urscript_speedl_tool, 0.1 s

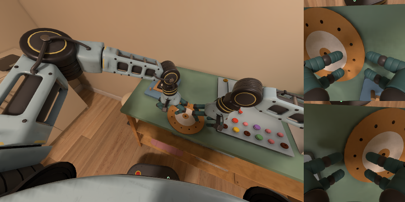R 232 438 217, -20 98 8, -90 -22 37, 37, tips 19 -26 111, 19 26 111, -19 26 111, -19 -26 111. L 101 437 271, 20 98 -9, -90 22 37, 37, tips 19 26 111, 19 -27 111, -19 -26 111, -19 26 111. Base. Camera 453, 0 80 60, 100 0 0

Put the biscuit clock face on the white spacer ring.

speedl(in_tool([0.003, -0.001, 0.019, 0.00, 0.00, 0.00]), a=5) # right
rq_move(171) # right
set_thumb([0.000, 0.000, 0.000]) # right
set_index([0.000, 0.000, 0.000]) # right
set_middle([0.000, 0.000, 0.000]) # right
set_ring([0.000, 0.000, 0.000]) # right
speedl(in_tool([0.005, 0.003, 0.022, 0.00, 0.00, 0.00]), a=5) # left
rq_move(171) # left
set_thumb([0.000, 0.000, 0.000]) # left
set_index([0.000, 0.000, 0.000]) # left
set_middle([0.000, 0.000, 0.000]) # left
set_ring([0.000, 0.000, 0.000]) # left
set_base([0.000, 0.000, 0.00])
